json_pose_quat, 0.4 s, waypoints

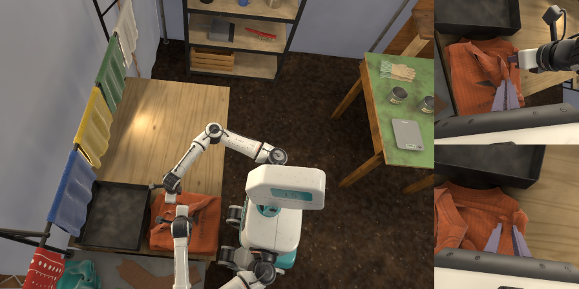R 497 -30 858, 6 1 -100, 14 -99 0, 28. L 414 62 985, 13 -42 -90, 12 -89 43, 4. Base. Camera 267 355 2304, 4 -45 -89, -98 -20 6
{"right": {"position": [0.497, -0.030, 0.858], "rotation": [0.003, -0.997, -0.068, -0.032], "gripper": 0.028}, "left": {"position": [0.414, 0.062, 0.985], "rotation": [0.219, 0.972, 0.073, 0.049], "gripper": 0.004}, "base": [0.000, 0.000, 0.000]}

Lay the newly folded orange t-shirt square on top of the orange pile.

{"right": {"position": [0.496, -0.024, 0.857], "rotation": [0.003, -0.997, -0.068, -0.033], "gripper": 0.017}, "left": {"rotation": [0.221, 0.971, 0.073, 0.049], "gripper": 0.000}}
